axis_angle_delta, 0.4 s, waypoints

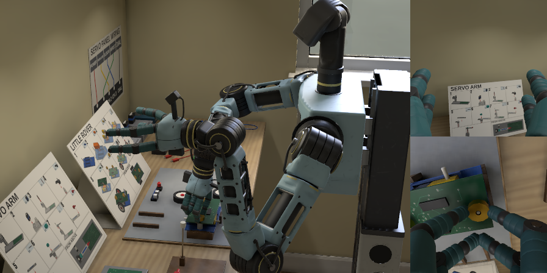R 407 -14 80, 18 -4 -98, 22 98 0, 19, tips 19 -18 130, 19 17 130, -19 5 126, -19 -4 126. L 471 373 485, 98 -19 -7, -19 -98 3, 112, tips 19 66 131, 19 -66 131, -19 -66 131, -19 66 131. Base. Camera 81 1598 980, 17 -91 -37, -98 -18 0

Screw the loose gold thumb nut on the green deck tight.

right position: -0.1 -0.4 0.0; rotation: 0.00 0.00 -1.00 10.7; gripper: 0.3; thumb: -0.1 3.3 -1.9; index: 0.0 -4.5 -3.4; middle: 0.0 -3.1 -2.5; ring: 0.0 3.1 -2.5
left position: 0.0 0.0 0.0; rotation: 0.60 -0.80 -0.02 0.1
base: 0.0 0.0 0.0
